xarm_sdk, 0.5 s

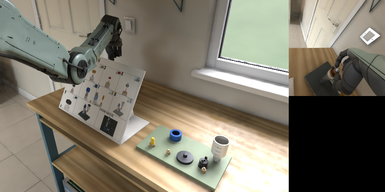R 722 428 172, 3 4 -100, 70 72 5, 9, tips 17 36 128, 31 75 131, 8 54 84, -13 50 75. Camera 85 -442 565, 62 61 -49, 71 -71 2
arm.set_servo_cartesian([722.2, 428.4, 172.5, 177.0, -0.4, 135.9])
arm.set_gripper_position(70)
arm.move_thumb(16.8, 35.6, 128.3)
arm.move_index(31.0, 74.8, 131.1)
arm.move_middle(8.0, 53.6, 84.0)
arm.move_ring(-13.4, 49.7, 75.2)

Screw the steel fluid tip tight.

arm.set_servo_cartesian([722.3, 428.4, 172.4, 177.0, -0.4, 135.8])
arm.set_gripper_position(0)
arm.move_thumb(15.5, 48.8, 126.1)
arm.move_index(30.7, 60.9, 127.7)
arm.move_middle(8.0, 53.6, 83.4)
arm.move_ring(-13.5, 49.7, 75.3)
